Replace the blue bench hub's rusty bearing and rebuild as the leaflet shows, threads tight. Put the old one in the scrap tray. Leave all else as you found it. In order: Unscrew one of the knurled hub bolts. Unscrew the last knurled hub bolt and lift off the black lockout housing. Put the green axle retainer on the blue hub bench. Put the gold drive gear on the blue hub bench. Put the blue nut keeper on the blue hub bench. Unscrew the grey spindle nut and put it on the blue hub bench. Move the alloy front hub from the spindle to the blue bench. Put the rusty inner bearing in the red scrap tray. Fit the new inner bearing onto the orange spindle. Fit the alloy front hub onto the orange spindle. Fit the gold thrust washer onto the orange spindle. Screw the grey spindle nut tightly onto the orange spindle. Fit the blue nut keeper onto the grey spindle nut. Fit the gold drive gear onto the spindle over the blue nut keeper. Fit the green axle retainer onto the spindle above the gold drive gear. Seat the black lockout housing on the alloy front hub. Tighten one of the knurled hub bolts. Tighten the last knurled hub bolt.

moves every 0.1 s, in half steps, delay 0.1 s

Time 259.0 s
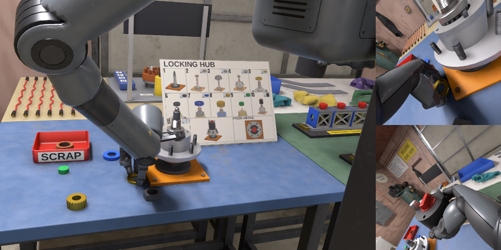C520 R598540511405526484484500599077t510501623i528593625m506595625r483596621e684485427 L479622466499600500541500409043t517482623i526422624m506423624r487459563e458519379

L488500464r500499498
L488500461r500499498
L488500461i500503500
L489502460t500497500m500502500
L491502461t500498500i500502501m500501500r500500501e494486476
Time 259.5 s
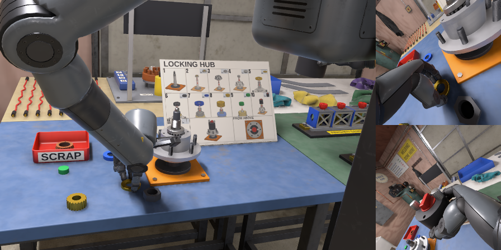C520 R598540511405526484484500599077t510501623i528593625m506595625r483596621e684485427 L476622457499600500541500409043t517482624i526422624m506423624r487459559e456517372

L491502461i500501500r500500502
L491502461t500498500r500501503
L492502460t500499500r500501503
L493502458
L493502458r500500502
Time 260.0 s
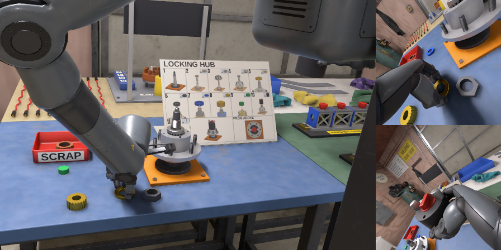C520 R598540511405526484484500599077t510501623i528593625m506595625r483596621e684485427 L474622448499600500541500409044t517483624i526422625m506423625r487459562e455513364

L495502459
L498500459
L498502459t500498500
L498502459
L498500462e498486480
